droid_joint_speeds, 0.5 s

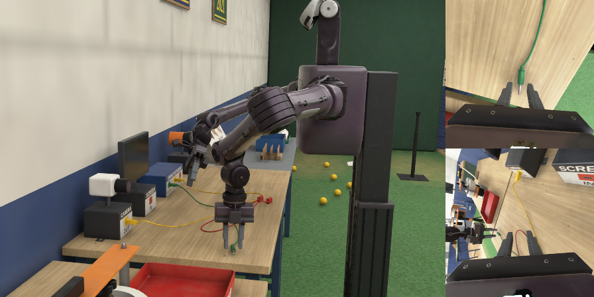R joints 72 55 -91 99 -38 23 114, 495 -69 135, 5 78 -62, 40 -59 -70, 29. L joints 91 61 -124 124 -61 -18 66, 326 243 28, 0 0 -100, -99 -14 0, 31. Torso joints 754. Base. Camera 253 1592 558, 8 -98 -18, -100 -8 2

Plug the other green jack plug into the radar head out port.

[0.00, 0.00, 0.00, 0.00, 0.00, 0.00, 0.00, 0.74, -0.06, -0.04, -0.02, -0.06, 0.06, -0.03, -0.04, 1.00, 0.000, 0.000, 0.000, 0.000]
